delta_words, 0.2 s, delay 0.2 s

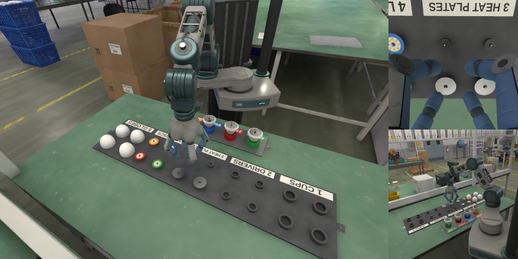R -38 489 442, 1 100 1, 29 1 -96, 52, tips 0 -35 158, 36 0 158, 0 35 158, -35 0 158. Base. Camera 575, -2 66 75, 100 3 0

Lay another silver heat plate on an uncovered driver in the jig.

R left 36 down 37 near 33 tipnear 1 open 1t500500500i500500500m500500500r500500500 B500500500
